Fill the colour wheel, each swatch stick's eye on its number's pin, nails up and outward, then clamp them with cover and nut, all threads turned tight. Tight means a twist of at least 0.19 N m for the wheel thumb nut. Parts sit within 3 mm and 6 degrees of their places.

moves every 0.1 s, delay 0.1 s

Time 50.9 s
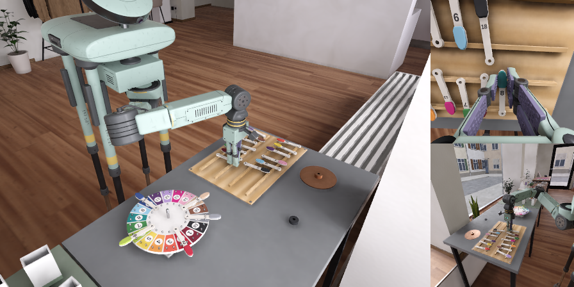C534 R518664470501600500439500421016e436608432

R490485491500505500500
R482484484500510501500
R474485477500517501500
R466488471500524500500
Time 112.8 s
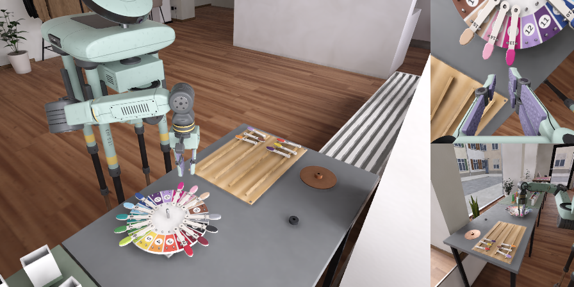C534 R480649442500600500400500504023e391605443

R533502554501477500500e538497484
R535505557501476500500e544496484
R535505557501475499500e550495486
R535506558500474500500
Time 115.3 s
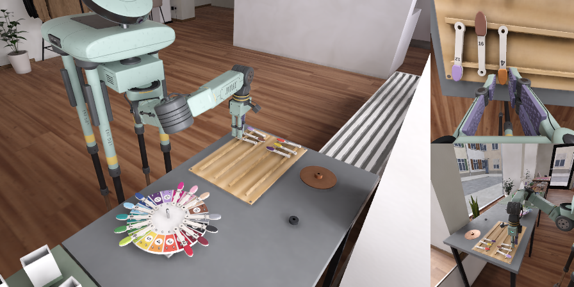C534 R525663515500600500444500417023e470604443

R500506500
R500504500
hold
R500501500
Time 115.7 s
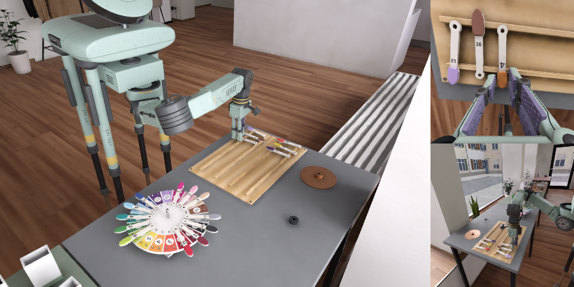C534 R525666515500600500444500417023e470605442

R500500500500500500489
hold
hold
hold
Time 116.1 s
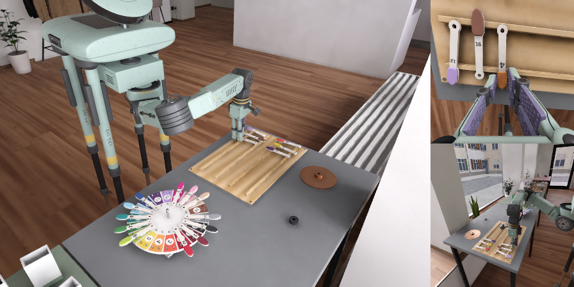C534 R525666515500600500444500417017e470605442

hold
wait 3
R500499500
R500497500
R500492500
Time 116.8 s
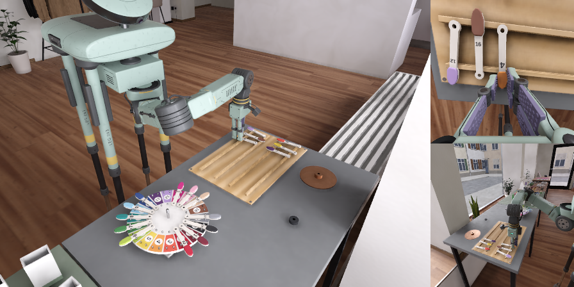C534 R525666515500600500444500417016e470605442

R499488499
R498484495500499500500
R496479490500498500500
R492476481500495500500
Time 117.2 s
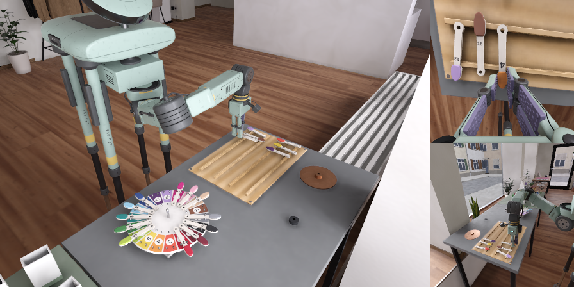C534 R524660513500600500445500417016e468603442

R489474472500492500500e475503488
R484478461500488500500e467511483
R480483453500484500500e462517481
R476489445500480501500e452516481
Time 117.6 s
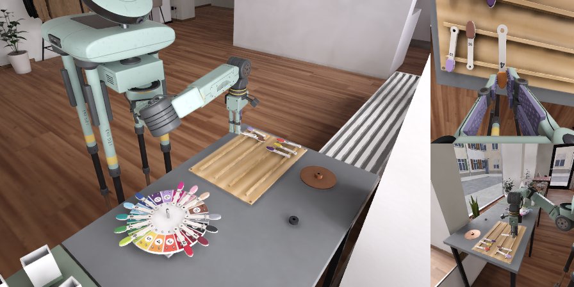C534 R520651503500600501454501411016e459605438

R475493441499477501500e444507487
R474496437499474501500e436499493
R473496436499473500500e436495499
R473496436499473500500e441498502
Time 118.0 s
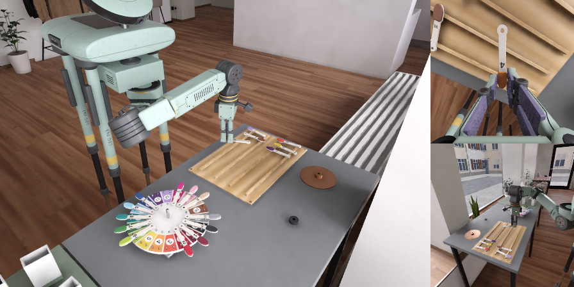C534 R510648480500600501484501401016e436609432

R473496436499474500500e447499505
R473496436500474500500e453497509
R473496435500473500500e458495511
R474496438499474500500e467499509
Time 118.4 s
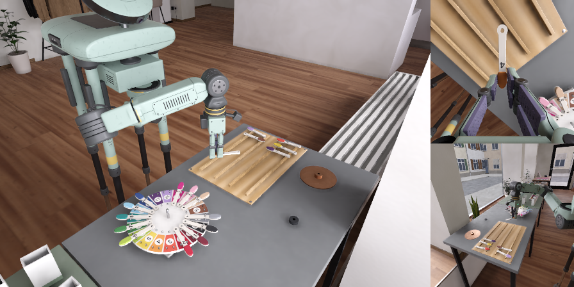C534 R499646453500600501521501402016e413608434

R474496438499474500500e474498509
R473496436499473500500e479501507
R473497436499473500500e484497507
R474497436499473500500e490495506
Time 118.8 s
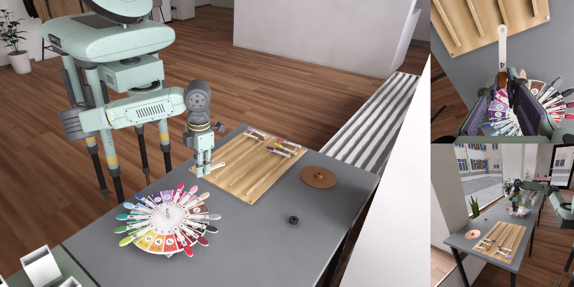C534 R488644428500600501555501416016e401608437

R474496437499474500500
R473496435499473500500e501497501
R474497435499473500500e506495499
R475497438498475500500
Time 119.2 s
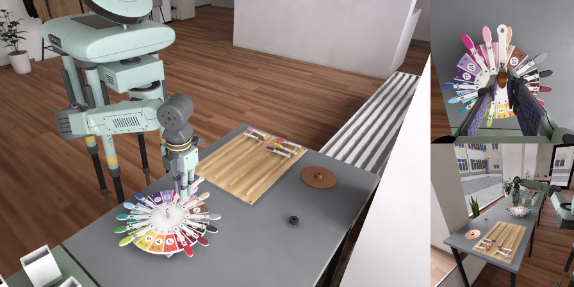C534 R477643401501600502582501442016e399608438

R476500440498476500500
R480507447498480501500
R482513453499483501500
R487520463499489500500
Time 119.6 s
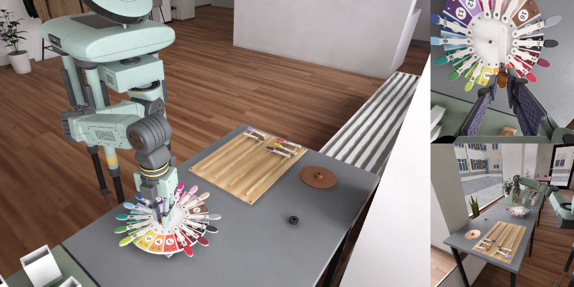C534 R466643377500600501596500471016e404609436

R491524473499494500500
R495523482498497500500
R498518489499498500500
R500511495
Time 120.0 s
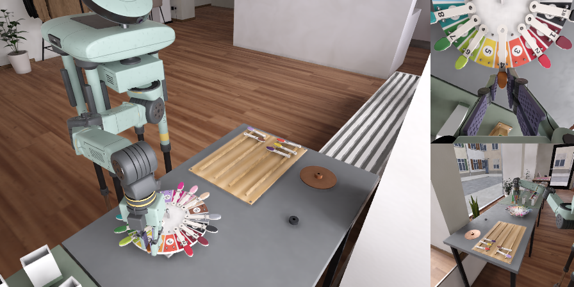C534 R461652365500600500598500482016e407615433

R500506498
hold
R500501500
hold
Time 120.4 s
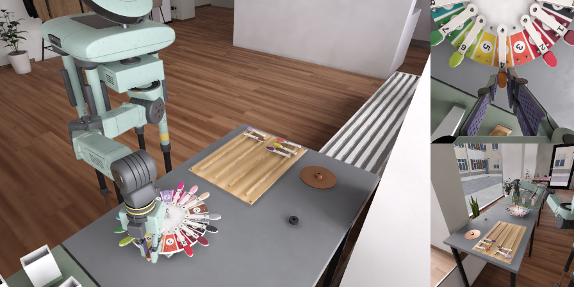C534 R461654364500600500598500483016e407615433

hold
R501501501
R501502501
R501504501
R501505501499500501500
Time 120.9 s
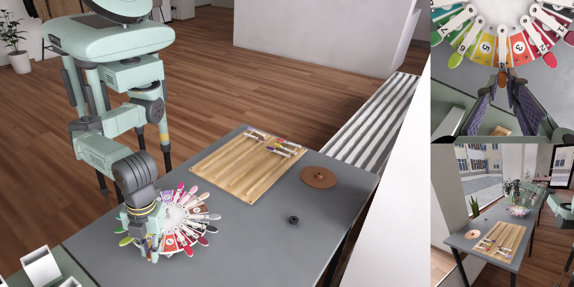C534 R461655364500600500598500483016e407616433

R501506501
R500505501
R500504500
R500503500500500499510
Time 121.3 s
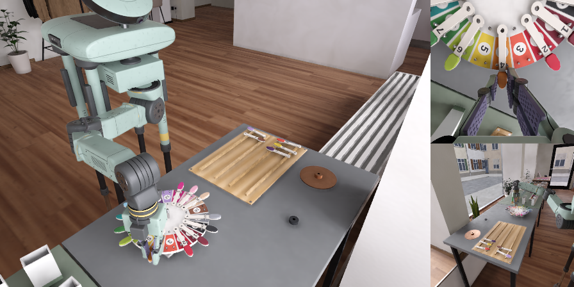C534 R461657364499600499598501483016e406616433

R500502500500500500507
hold
hold
hold
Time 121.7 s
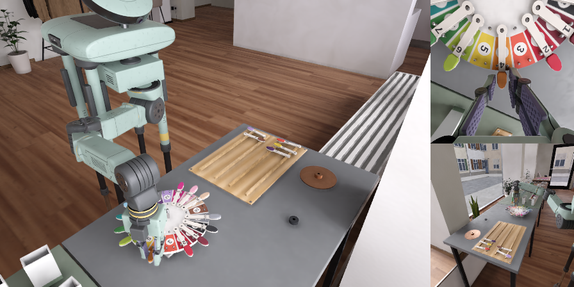C534 R461658364499600500598500483023e406617433

hold
R500499500
R501496500
R501492500
R501489501
R504487505500501500500
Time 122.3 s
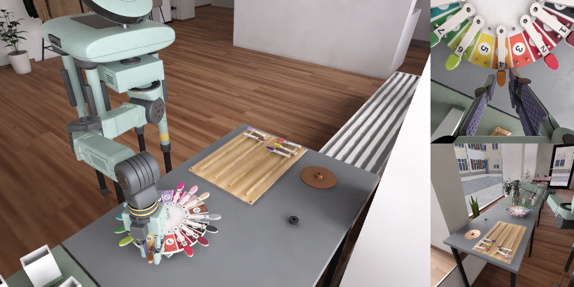C534 R462656364499600500598501483023e406616433

R508485511500503500500
R515485522500507500500
R522488532500511500500
R530493541500516500500
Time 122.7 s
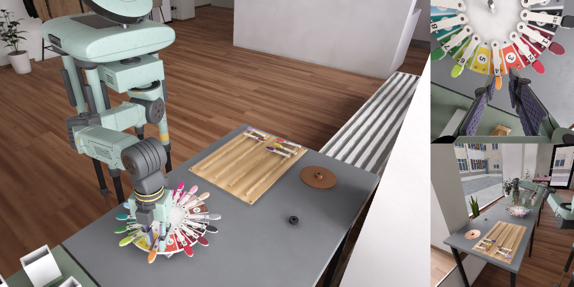C534 R467650373499600499597500474023e406612434

R535497547501521500500
R538500552501524499500
R540502556501527499500
R540503555500527499500
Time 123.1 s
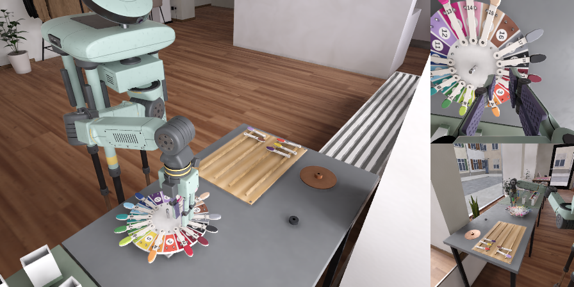C534 R480649390500600499586500448024e405610435

R540504555501527500500
R540504555501528499500
R541504556501528499500
R541503556501528499500
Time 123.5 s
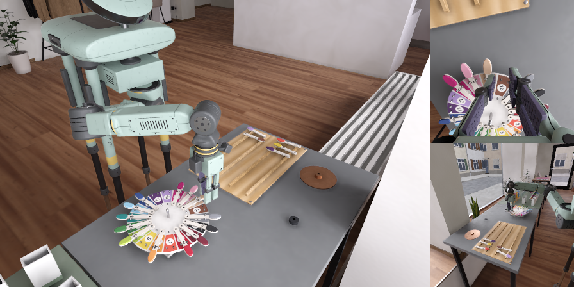C534 R498651416500600499556500417023e411605435

R542503557501528500500e531490498
R541503556500528500500e535496496
R540504555500528499500e538498497
R540504555501528499500e541502497
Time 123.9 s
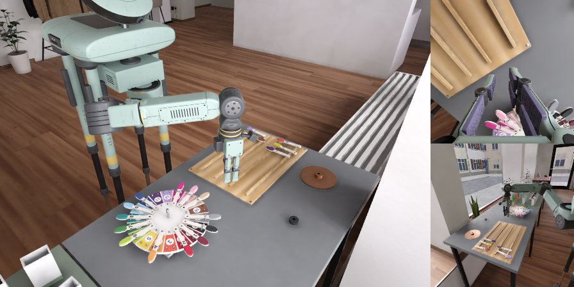C534 R513652436499600499525499403023e422602435

R541504556501528499500e546502499
R541503555501528499500e550507500
R540503556500528499500e552501506
R540503556500528500500e554505508
